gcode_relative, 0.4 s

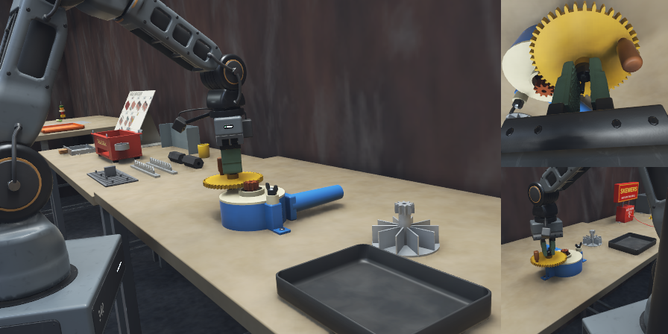R 414 219 99, 0 0 -100, 5 100 0, 15. Base. Camera 353 -709 279, 10 98 -20, 99 -12 -8

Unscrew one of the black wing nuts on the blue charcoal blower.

G91 G1 X0.0 Y-0.6 Z0.1 A0.0 B0.0 C0.4 S40.1
